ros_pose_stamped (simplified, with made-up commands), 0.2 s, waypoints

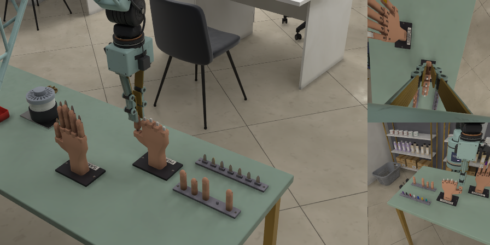R 800 169 1020, 0 0 -100, 100 0 0, 16. Camera -165 -738 1869, 66 50 -56, 58 -81 -3
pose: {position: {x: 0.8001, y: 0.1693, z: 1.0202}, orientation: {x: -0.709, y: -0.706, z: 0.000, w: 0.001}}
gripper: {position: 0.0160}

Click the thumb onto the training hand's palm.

pose: {position: {x: 0.8001, y: 0.1692, z: 1.0162}, orientation: {x: -0.709, y: -0.705, z: -0.002, w: 0.002}}
gripper: {position: 0.0090}
